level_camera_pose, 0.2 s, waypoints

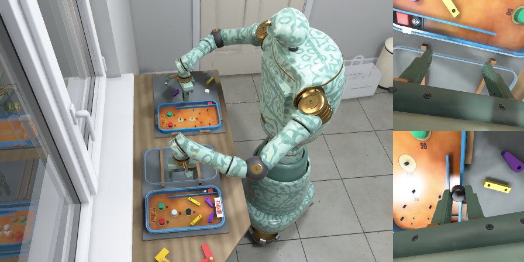R -57 1353 1421, 0 100 0, -35 0 94, 22. L -57 1335 924, 1 100 0, -100 1 -9, 84. Base. Camera 1425, 0 75 66, 100 0 0
R486838605500600500465500594022 L486834481501600500400501491084 B500500500

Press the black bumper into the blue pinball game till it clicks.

R490839594500600500464500593000 L486834481501600500401501489084 B500501500
